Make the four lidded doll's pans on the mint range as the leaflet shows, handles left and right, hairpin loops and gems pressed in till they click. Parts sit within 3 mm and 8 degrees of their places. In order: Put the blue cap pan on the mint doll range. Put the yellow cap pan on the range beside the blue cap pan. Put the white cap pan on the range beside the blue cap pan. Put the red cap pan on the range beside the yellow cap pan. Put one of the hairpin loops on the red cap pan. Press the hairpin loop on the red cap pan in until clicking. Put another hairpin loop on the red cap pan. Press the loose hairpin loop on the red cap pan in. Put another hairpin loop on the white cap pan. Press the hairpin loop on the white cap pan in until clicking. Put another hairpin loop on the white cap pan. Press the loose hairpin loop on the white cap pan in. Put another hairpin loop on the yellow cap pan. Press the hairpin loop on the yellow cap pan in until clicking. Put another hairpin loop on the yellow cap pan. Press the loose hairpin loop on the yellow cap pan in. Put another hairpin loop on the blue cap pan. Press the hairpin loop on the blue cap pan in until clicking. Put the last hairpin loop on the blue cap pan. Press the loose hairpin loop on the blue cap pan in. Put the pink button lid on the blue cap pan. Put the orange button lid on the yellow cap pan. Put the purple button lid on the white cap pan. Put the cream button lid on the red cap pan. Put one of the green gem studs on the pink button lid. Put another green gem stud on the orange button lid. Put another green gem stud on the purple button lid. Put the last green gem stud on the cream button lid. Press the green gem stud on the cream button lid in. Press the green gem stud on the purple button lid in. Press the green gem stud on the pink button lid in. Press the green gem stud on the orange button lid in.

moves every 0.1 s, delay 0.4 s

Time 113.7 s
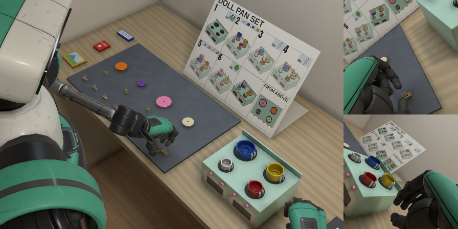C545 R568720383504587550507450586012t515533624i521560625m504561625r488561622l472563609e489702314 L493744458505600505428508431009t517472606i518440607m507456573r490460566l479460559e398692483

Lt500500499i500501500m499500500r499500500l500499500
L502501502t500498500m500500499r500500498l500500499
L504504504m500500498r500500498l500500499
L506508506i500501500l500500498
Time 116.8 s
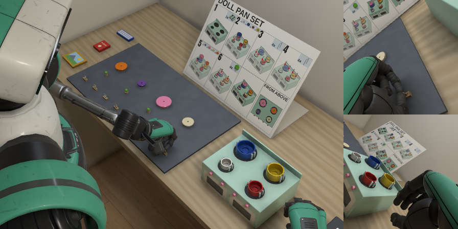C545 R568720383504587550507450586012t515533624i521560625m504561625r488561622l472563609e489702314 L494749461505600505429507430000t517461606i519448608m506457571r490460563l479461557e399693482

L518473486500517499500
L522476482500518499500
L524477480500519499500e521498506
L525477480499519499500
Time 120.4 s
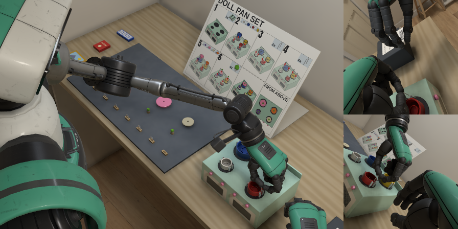C545 R568720383504587550507450586012t515533624i521560625m504561625r488561622l472563609e489702314 L557727412502600496425504566000t517461606i519448608m506457571r490460563l479461557e464684467

hold
L500500500500501500500
hold
L500499500500502500500
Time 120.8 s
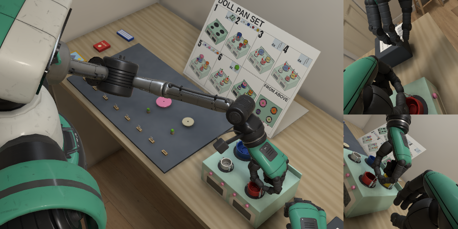C545 R568721383504587550507450586012t515533624i521560625m504561625r488561622l472563609e489702314 L557727412500600498424501565000t517461606i519448608m506457571r490460563l479461557e465684466

L500500500500502500500
L500501500500502500500
L500503500
L500503500
L499504499
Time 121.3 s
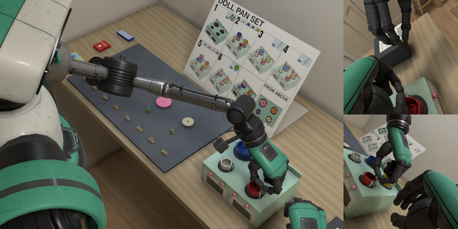C545 R568720383504587550507450586012t515533624i521560625m504561625r488561622l472563609e489702314 L557727412499600498426501567000t517461606i519448608m506457571r490460563l479461557e465683466

hold
L500501500
hold
hold
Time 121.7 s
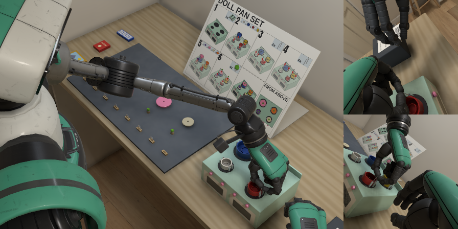C545 R568720383504587550507450586012t515533624i521560625m504561625r488561622l472563609e489702314 L557728412499600498427501568000t517461606i519448608m506457571r490460563l479461557e465684465

hold
hold
Lt500499500
Lt499500500i500501500
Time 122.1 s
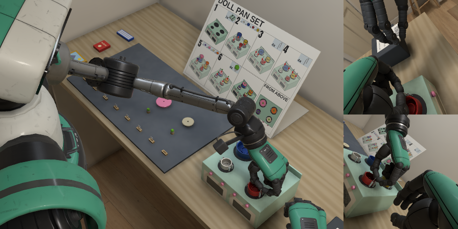C545 R568720383504587550507450586012t515533624i521560625m504561625r488561622l472563609e489702314 L557729412499600498427501568000t517461606i519448608m506457571r490460563l479461557e465684465

L499499501t500501500i500499500
Lt500502500i500498500
Lt501503500i500497500
hold
Lt500501500i499496500m500500501r500500501l500500501
Lt500499500m500500502r500500502l500500502
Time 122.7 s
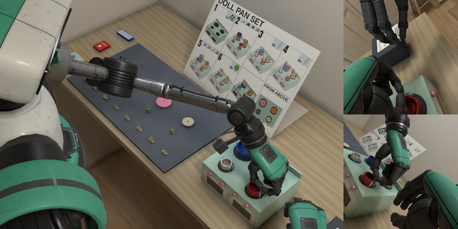C545 R568720383504587550507450586012t515533624i521560625m504561625r488561622l472563609e489702314 L557729412499600498427501568000t517463607i519447608m506457571r490460563l479461557e465684465

hold
Lm500500502r500500502
Ll500500501
L499500501
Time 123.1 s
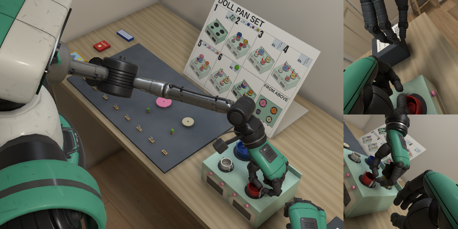C545 R568720383504587550507450586012t515533624i521560625m504561625r488561622l472563609e489702314 L557729412499600498427501568000t517465607i519444608m506457571r490460564l479461557e465684465

Lm500500501
L499499501
L499497501
L499495500500501500500
L500494500500502500500t500495500i501505500
L500496501500503500500
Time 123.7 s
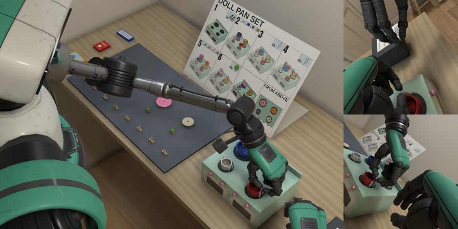C545 R568720383504587550507450586012t515533624i521560625m504561625r488561622l472563609e489702314 L557729412499600498427501568000t518464607i518442608m506457574r490460566l478461559e465684466

L500499501501503500500i501505500
L500500501501504500500t500500499i500501499
L500500500501504500500t500497498i500504498m500500499r500500499l501500499
L500499501501504499500t501495496i501506496m500500497r500500497l501500497
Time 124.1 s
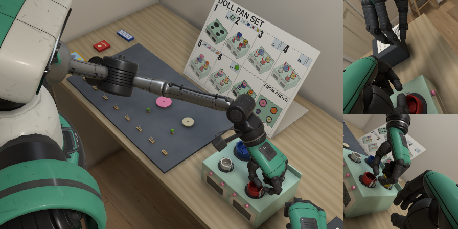C545 R568720383504587550507450586012t515533624i521560625m504561625r488561622l472563609e489702314 L556727412499600498428501569000t518463607i518443608m506457574r490460566l478461559e465683466

L500499501500504499500t501494496i501507496
L500499501500503500500t500498499i500502499m500500497r500500497l501500497
L500500500500502500500m500500497r500500497l500500498
Lm500500497l500499498
